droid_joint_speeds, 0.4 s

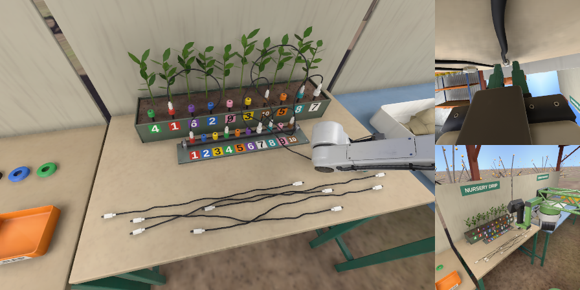R joints 58 86 -135 94 53 -95 -23, 753 -375 23, -21 -79 -57, 97 -25 0, 19. Torso joints 459. Base. Head -12 50. Camera 518 179 536, 63 -13 -77, -21 -98 0

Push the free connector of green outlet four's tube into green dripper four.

[0.00, -0.02, -0.02, -0.02, -0.03, 0.03, -0.01, 1.00, -0.001, 0.000, 0.000, 0.000, 0.00, 0.00]
